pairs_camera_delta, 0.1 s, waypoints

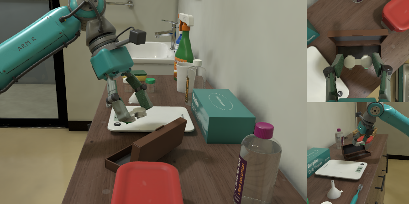R -38 16 615, 43 90 -3, -59 25 -77, 63. Camera 327, 3 -94 -33

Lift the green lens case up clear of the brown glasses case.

position x=-12 y=-50 z=-6 rotation rx=-0.1 ry=+0.2 rz=+0.1 grip=-8
